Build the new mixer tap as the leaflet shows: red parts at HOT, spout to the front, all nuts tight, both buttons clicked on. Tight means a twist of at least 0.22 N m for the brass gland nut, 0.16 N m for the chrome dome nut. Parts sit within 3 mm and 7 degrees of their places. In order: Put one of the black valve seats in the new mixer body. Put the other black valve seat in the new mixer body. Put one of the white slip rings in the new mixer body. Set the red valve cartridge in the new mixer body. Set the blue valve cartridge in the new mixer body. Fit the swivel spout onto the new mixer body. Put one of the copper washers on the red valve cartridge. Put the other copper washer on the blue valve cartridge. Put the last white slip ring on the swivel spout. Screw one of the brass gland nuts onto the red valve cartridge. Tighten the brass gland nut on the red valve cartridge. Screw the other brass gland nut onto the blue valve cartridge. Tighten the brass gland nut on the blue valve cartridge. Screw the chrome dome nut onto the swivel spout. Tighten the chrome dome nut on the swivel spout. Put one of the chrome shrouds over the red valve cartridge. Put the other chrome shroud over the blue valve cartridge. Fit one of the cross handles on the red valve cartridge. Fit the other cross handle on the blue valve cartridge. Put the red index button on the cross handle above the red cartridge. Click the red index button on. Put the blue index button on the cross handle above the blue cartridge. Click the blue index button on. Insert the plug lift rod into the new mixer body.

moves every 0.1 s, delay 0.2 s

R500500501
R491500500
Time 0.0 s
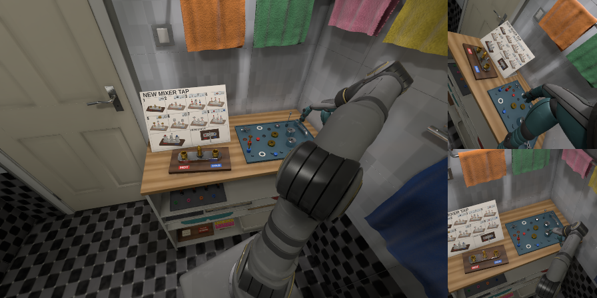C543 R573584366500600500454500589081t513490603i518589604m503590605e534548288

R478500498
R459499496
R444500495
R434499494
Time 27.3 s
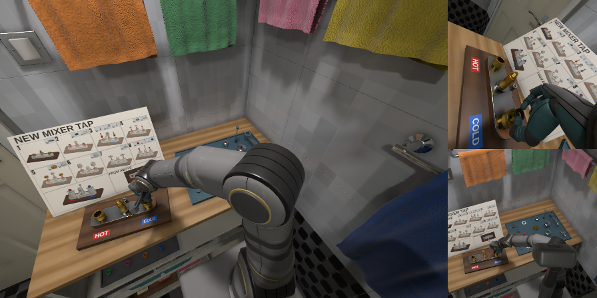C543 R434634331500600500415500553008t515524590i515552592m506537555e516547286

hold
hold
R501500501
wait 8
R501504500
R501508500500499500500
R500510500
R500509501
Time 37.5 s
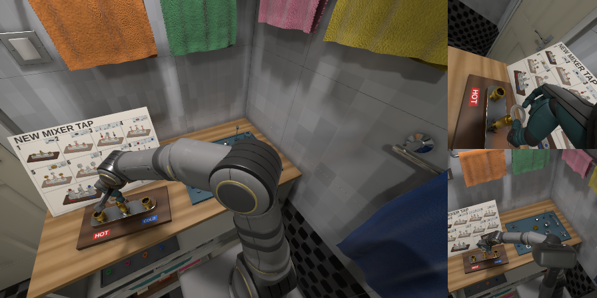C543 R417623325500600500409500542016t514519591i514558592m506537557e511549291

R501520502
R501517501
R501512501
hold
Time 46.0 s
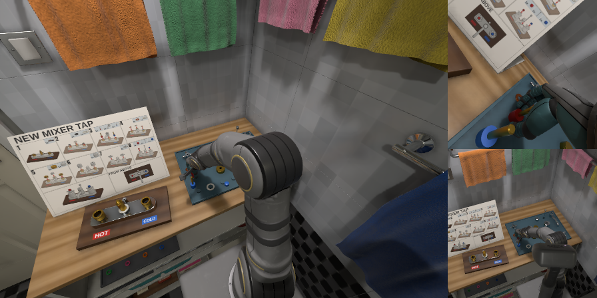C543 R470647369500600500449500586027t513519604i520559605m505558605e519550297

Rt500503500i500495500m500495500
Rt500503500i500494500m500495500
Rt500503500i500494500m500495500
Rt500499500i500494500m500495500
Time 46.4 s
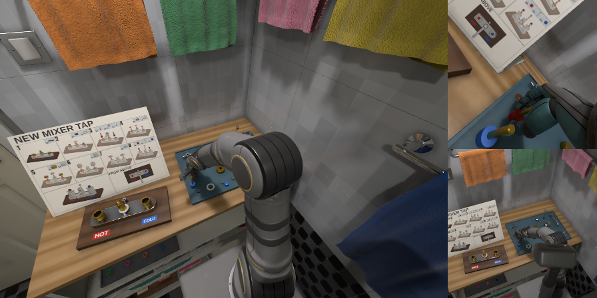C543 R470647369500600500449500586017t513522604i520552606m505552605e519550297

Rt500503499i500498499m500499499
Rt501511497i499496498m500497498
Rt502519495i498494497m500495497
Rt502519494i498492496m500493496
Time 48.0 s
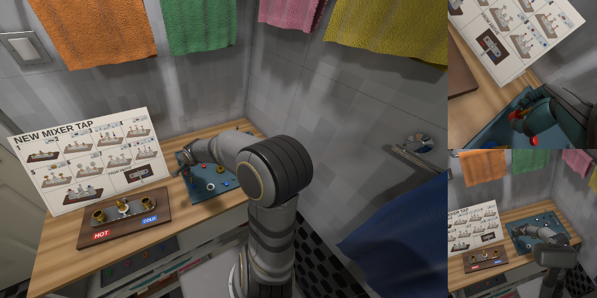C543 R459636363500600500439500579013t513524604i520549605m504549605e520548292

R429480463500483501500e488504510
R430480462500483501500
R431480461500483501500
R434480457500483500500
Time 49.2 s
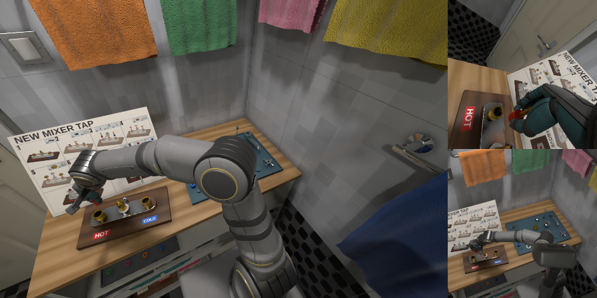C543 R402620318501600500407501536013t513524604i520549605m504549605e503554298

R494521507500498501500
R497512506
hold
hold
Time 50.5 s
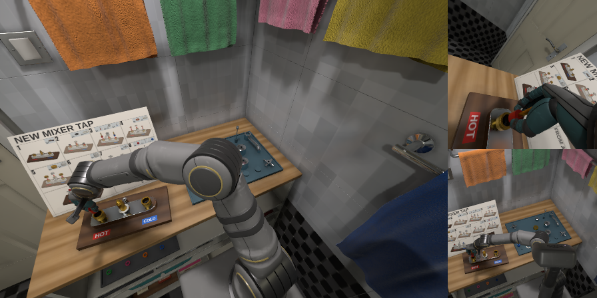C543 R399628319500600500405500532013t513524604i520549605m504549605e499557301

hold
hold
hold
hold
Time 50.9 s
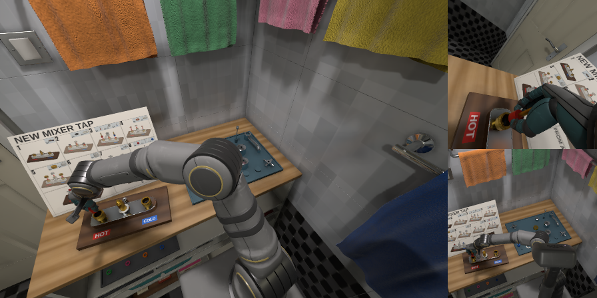C543 R399628319500600500405500532013t512524604i520549605m504550605e499557301

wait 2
R500505500499500500500
R500510501499500499500
R500513501
R500512501
R500509500499500500500
R500506500
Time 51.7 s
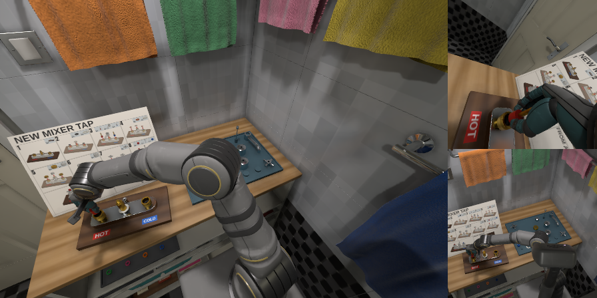C543 R399630319501600499405501533013t512524604i520549605m504550605e498558302

hold
R501502501
R501503501
R501504501
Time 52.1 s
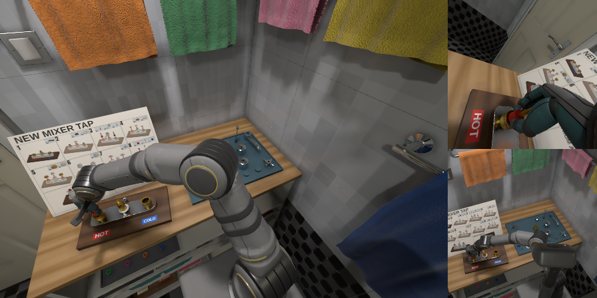C543 R399633319501600498405501532013t512524604i520549605m504550605e497559302

R501504501
R501505500
R501506500
R501507501
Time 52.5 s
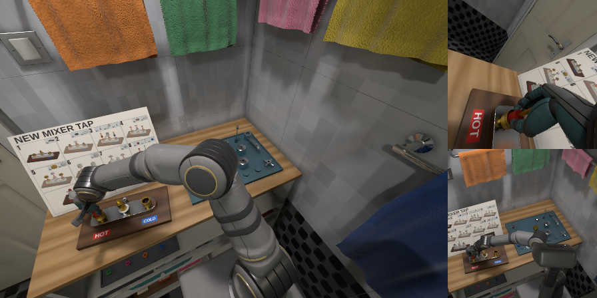C543 R398633319501600499405501532012t512524604i520549605m504550605e497559302

R501507501
hold
hold
hold
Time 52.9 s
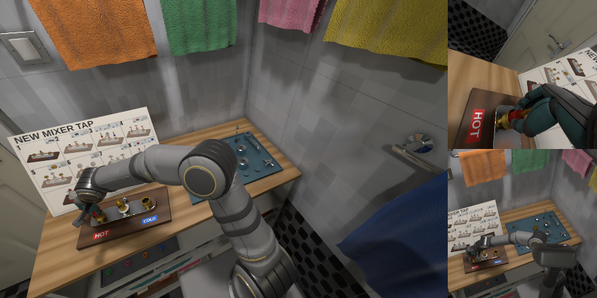C543 R398634319500600499405501532012t512525604i520549605m504550605e496559303

R501503500t501509497i499495498m500496498
R501502500t500501500i500499500m500499500
R502497500t500499500i500501500m500501500
R502491500500500500500t500499500i500502500m500502500
R502486500501500500500t500498500i500502500m500502500
R502483501t500497500i500502500m500502500
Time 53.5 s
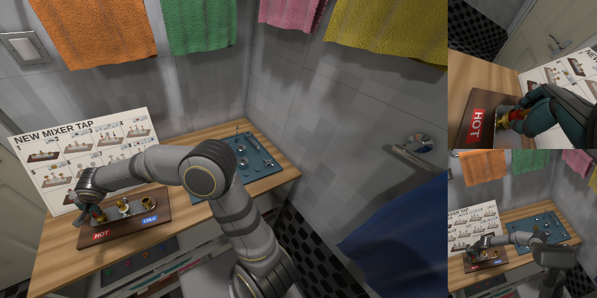C543 R399634319501600499405501533016t512523604i520551606m504551606e497559302

R502487501i500503500m500502500
Rt501500500i500504500m500504500
hold
Rm501502500
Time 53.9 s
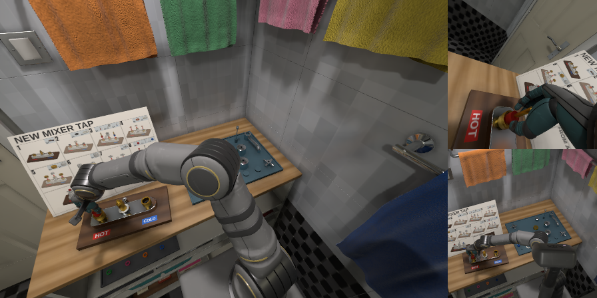C543 R399630319501600500405501533021t512521604i520554606m504554606e498558301

hold
hold
Rt500504501i500493500m500494500
hold
Rt500504500i500493499m500494499
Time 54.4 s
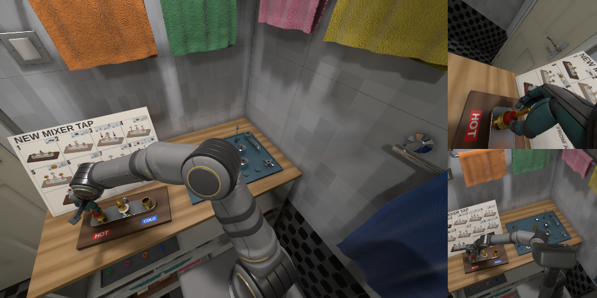C543 R399630319501600500405501533022t513522604i520556606m505557606e498558301

Rt500506499i500495499m500495499
Rt500506500
hold
Rt500501500m501500500
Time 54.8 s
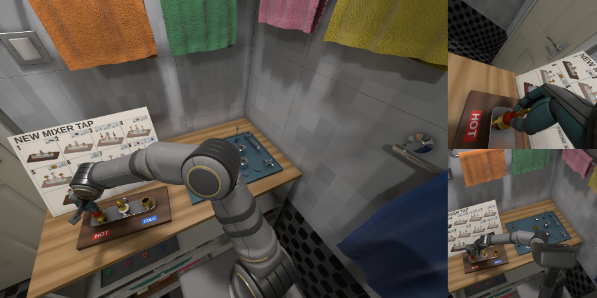C543 R399630319501600500405501533009t513527604i520548605m505549605e498558301

Rt500504498i499498499m500497499
R501502500t500501499i500500501m500499500
R501505500t500504499i499499500
R501509500t500505499m500499499
R500512501t500504499
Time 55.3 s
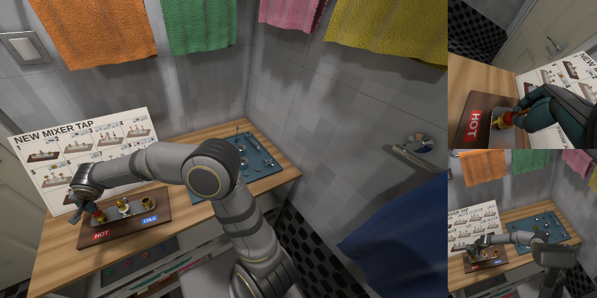C543 R399630319501600500405501533003t513531604i520547605m505547605e498558301

R500513501t500502500m500499500e497504505
R501515501500500500500
R502516502t500503499
R502516501t500505499
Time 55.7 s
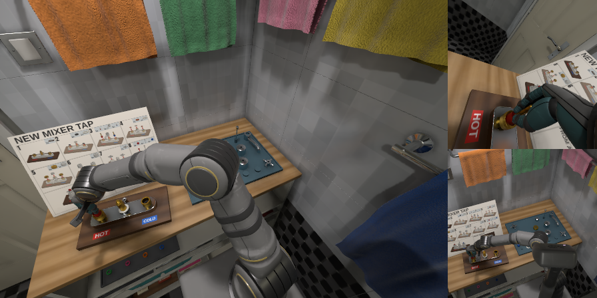C543 R398632319500600500405500532002t513532604i519546605m505546604e497558302

R501515501
R501514501
R501515502i500499500
hold
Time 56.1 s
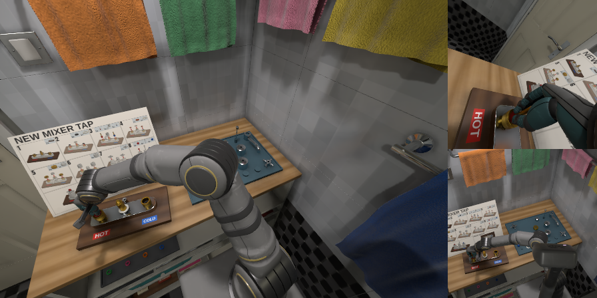C543 R398634319499600500405499532001t513531604i519545604m505546604e496559303

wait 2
R502513501t500503499
R502508501t500501500
R502495501t500499500i500501500m500501500
R502479501500501498500t500498500i500502500m500502500
R502455502500506499500t500497500i500503500m500503500
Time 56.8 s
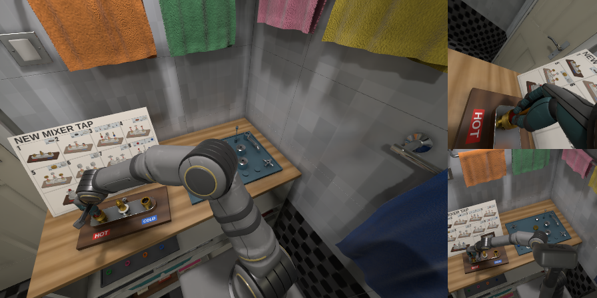C543 R398634319499600500405499532001t513531605i519545604m505545604e496559303

R506435503500513500500t500497500i500503500m500503500
R524440511500519500500t500492500i500509501m500509501
R544457520500523500500t500488500i500514501m500514501
R562480528500526500500
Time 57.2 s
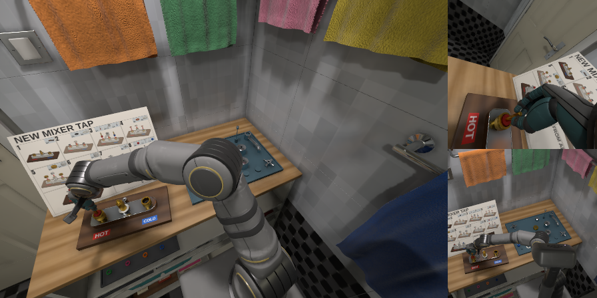C543 R399624319500600500407500537007t512528605i519548605m505548604e500556300

R571497532500527500500i501507500
R575507533500527500500i501503500
R575511534500526500500m500501500
R576512534500526499500
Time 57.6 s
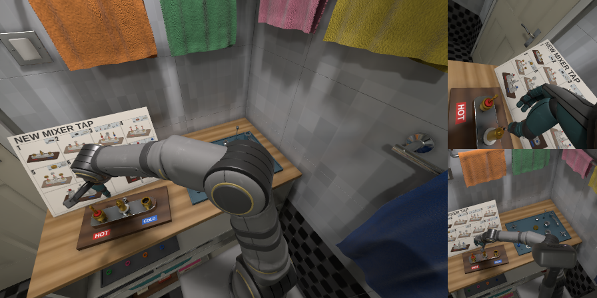C543 R418614327499600500423500563032t512517605i520561605m505562605e513548286

R575513534500527499500
R575513534500527499500
R574513534500527499500
R570514533500525499500
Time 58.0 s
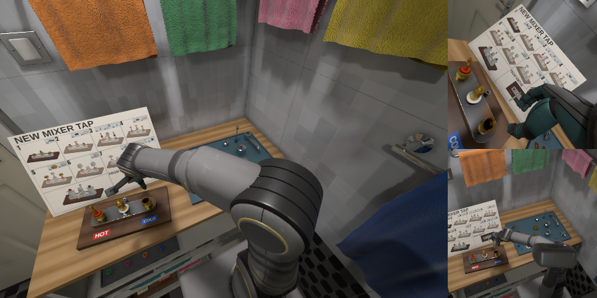C543 R442618338499600500444499583033t512516605i520562606m505562605e520546275

R563515531500523500500
R551518527500518500500
R539519523500513500500
R525518517
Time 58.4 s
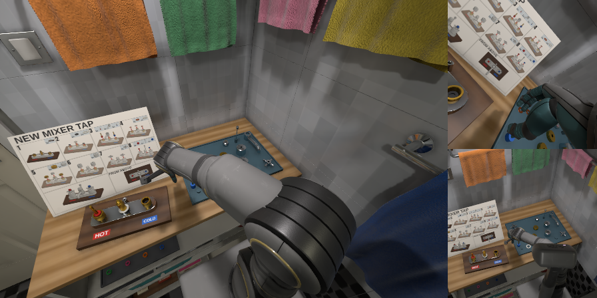C543 R463622349499600500469500595033t512516605i520562606m505562605e522546270

R513516512
R506510507
hold
hold
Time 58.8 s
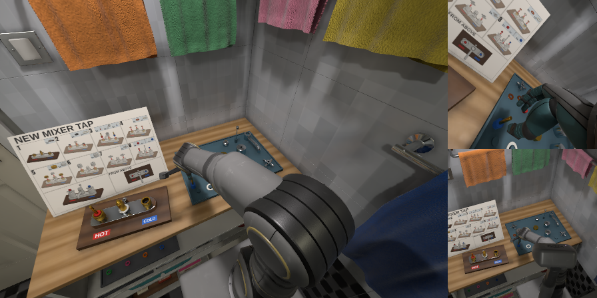C543 R471628354500600500477500597033t512516605i520562606m505562605e522546273

hold
R500500500
hold
R500505501
R499514502
R500524503
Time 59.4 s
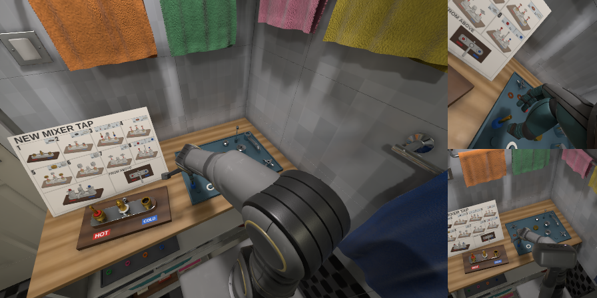C543 R472629355500600500477500597033t512516605i520562606m505562605e522546273

R500530502499501500500
R501534501
R500534500
R500531500500500500500
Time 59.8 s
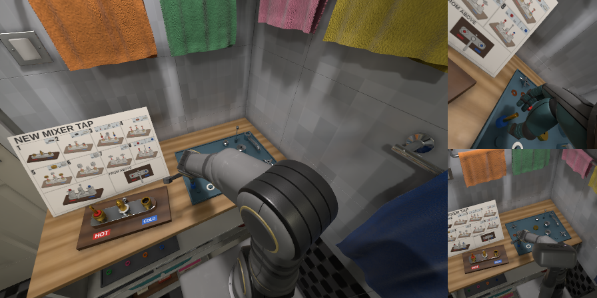C543 R472637355500600500478500598033t512516605i520562606m505562605e520546279

R499524500
R500516500
hold
hold
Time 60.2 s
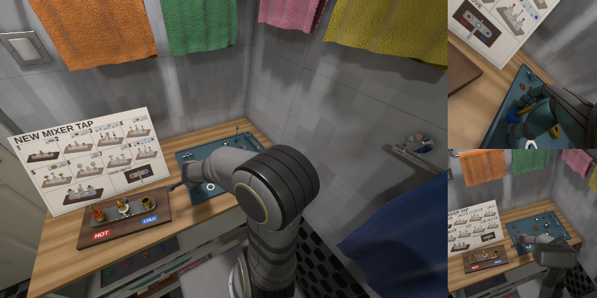C543 R471646355500600500478500598033t512516605i520562606m505562605e519547286

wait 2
R500500501
hold
Rt500506500i500494500m500495500
hold
Ri500494500m500495500
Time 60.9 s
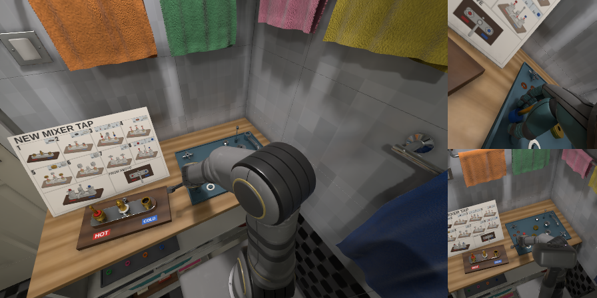C543 R471647355500600500478500598033t512516605i520562606m505562605e519547287

Rt500505500i500494500m500495500
Rt500504500i500494500m500495500
Rt500504500i500494500m500495500
Rt500501500i500497500m500495500
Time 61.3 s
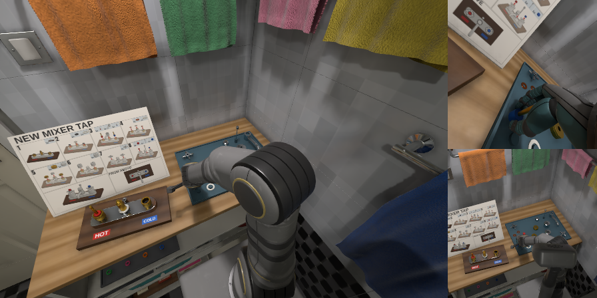C543 R471647355500600500478500598019t512523605i520554606m505556605e519547287

Rt501500500i500499499m500495500
Rt500502500i499498499m500499500
Rt501510497i499494498m500498498
Rt501517495i498491498m500495497
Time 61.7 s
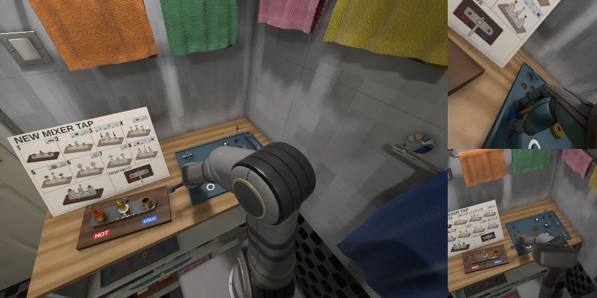C543 R471647355500600500478500598016t513523605i521552606m505551606e519547287

hold
hold
Ri499491497m499494498
hold
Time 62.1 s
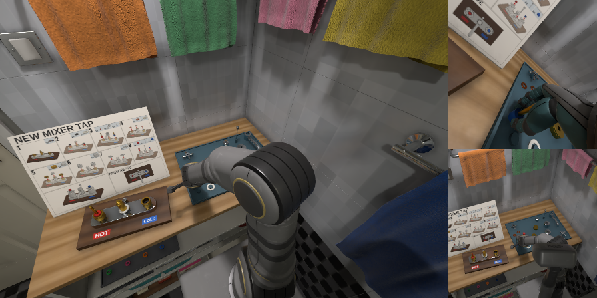C543 R471647355500600500478500598013t512525604i520551606m506551605e519547287

Rt503515495
Rt503516495i498491497m500494497
hold
Rt503516495i497490497
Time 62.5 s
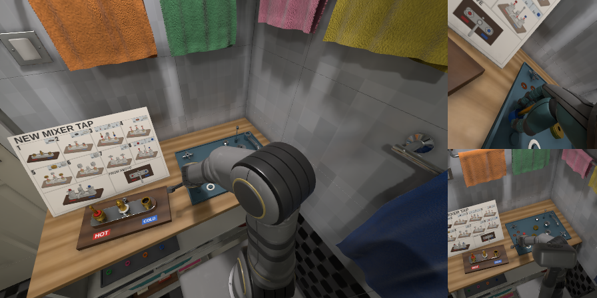C543 R471647355500600500478500598012t512526604i521551606m505551605e519547287

Rt503517494m500494497
Ri498490496
R500501500i498489496m500493497
Rt503517494
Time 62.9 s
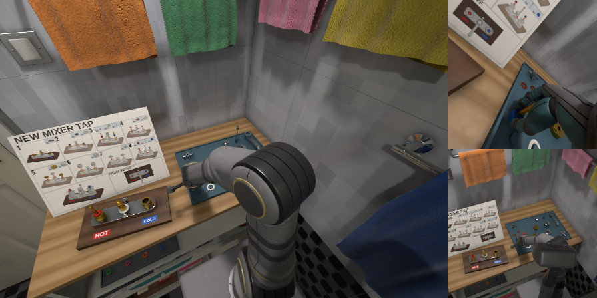C543 R471647355500600500478500598013t512526604i520551606m505551605e519547287

Rt503518494
hold
Rt503519494m499492497
hold
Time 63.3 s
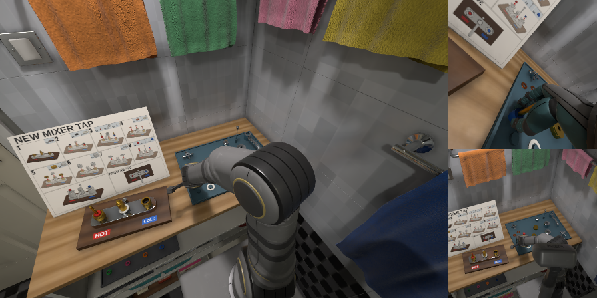C543 R471647355500600500478500598012t512526604i521551606m506551605e519547287

R500498501500499500500
R498486499500495500500
R492472495500489500500
R476462483500479500500
R458460470500470500500
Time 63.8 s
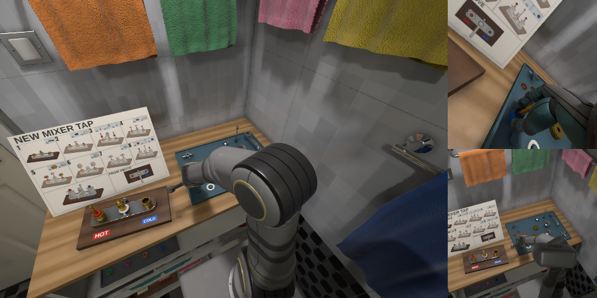C543 R471644354500600500474500596012t512526604i521551606m505551605e519546284

R444463460500464500500
R438467455500461500500
R437471455500462501500
R440475458499464501500
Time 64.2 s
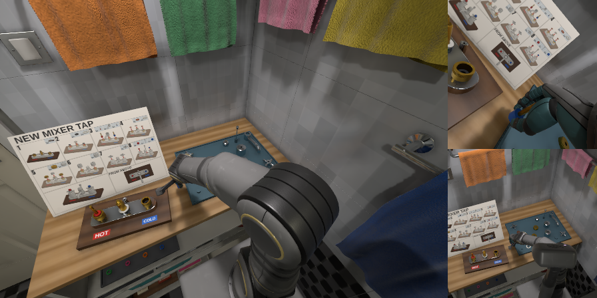C543 R456632344501600500443500582012t512526604i521551606m505551605e521546275

R447484467499471500500
R456494477499478500500
R470504490499487500500
R483509499
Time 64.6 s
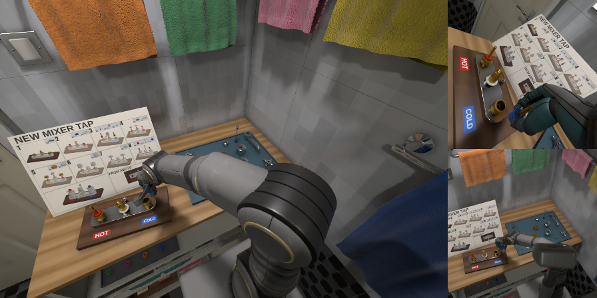C543 R438625332501600500418500557012t512526604i521551606m505551605e520546278

R493508503i498488495
hold
hold
hold
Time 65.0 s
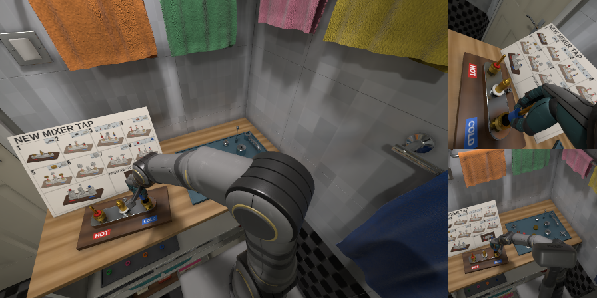C543 R434628331500600500415500553012t512526604i521550606m505550605e517546281

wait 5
R501505501
R501511501
R501514501499500500500
R501512500
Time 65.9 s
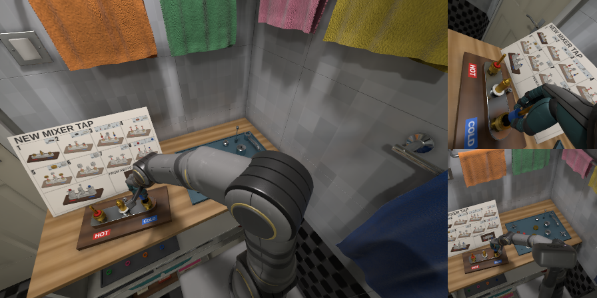C543 R434628331500600500415500553012t512526604i521550605m505550605e517547282

R501508501
R501505501t504519493
R501504501
R500503501
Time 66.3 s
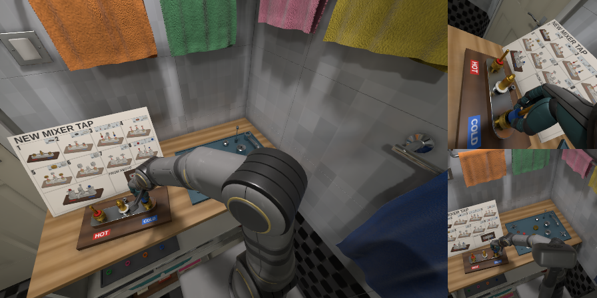C543 R434632331500600499415501553012t512526604i521550605m505550605e516547284

R500503500
R500504500
R501505500
R501506500
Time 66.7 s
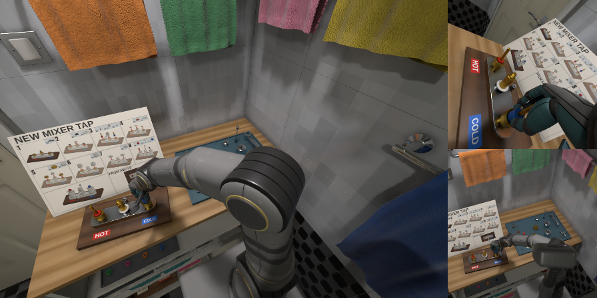C543 R434633331500600499415501553012t512526604i521551605m505550605e515547284

R501507501
R501507500
hold
R501505500
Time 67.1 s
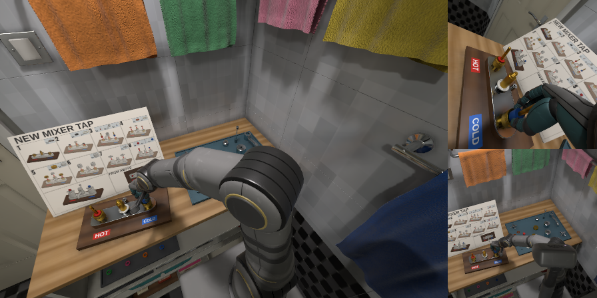C543 R434634331500600499415500553012t512526604i521550605m505550605e515547285

hold
hold
R501504500t502510497i498494498m500496498
R501502500t500501500i500500501m500500501
R501497500t500499500i500501500m500501500
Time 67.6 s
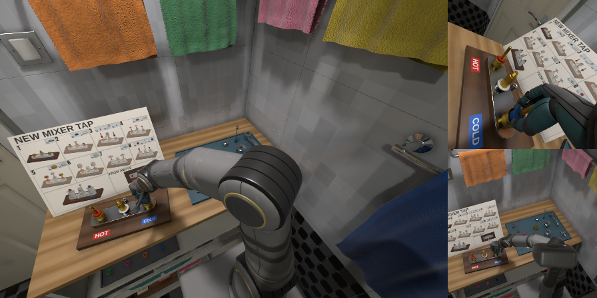C543 R434635331500600499415500553012t512526604i521550605m505550605e515547285

R501492500500500500500t500499500i500502500m500502500
R501487500501500500500t500498499i500502499m500502499
R500484500t500498500i500502500m500502500
R500488500t501497500i500503500m500503500
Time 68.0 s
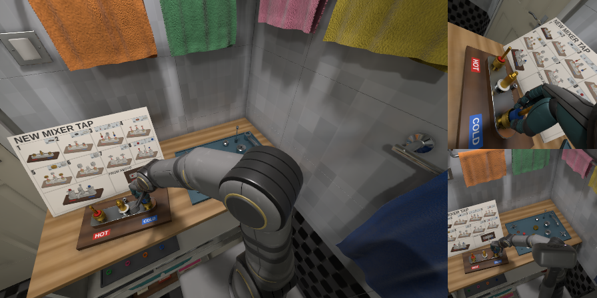C543 R434634331500600499415501553016t512524604i522552606m505552605e515547284

R500493500t501499500i500504500m500503500
Ri499503500
Ri499501500
Rm501501500
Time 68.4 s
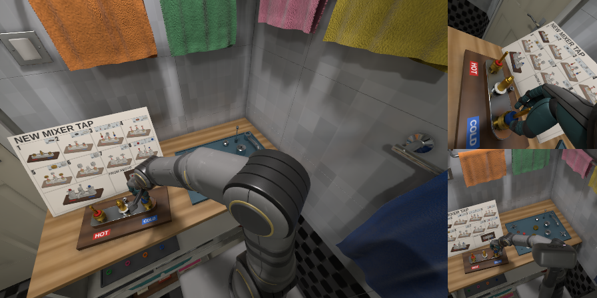C543 R434630331500600500415500553021t512522604i521555605m505555605e516547282

hold
Rt500504501i499494500m500496501
hold
Rt500504500i500494500m500495500
Rt500506500i500494500m500494500
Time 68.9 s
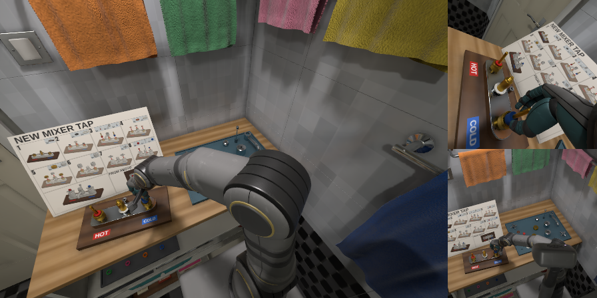C543 R434630331500600500415500553016t512524605i520553606m505554606e516547282

Rt500506500i500496500
Rm500496500
Rt501504499i500497499m500497499
Rt500501500i500499500m500499500
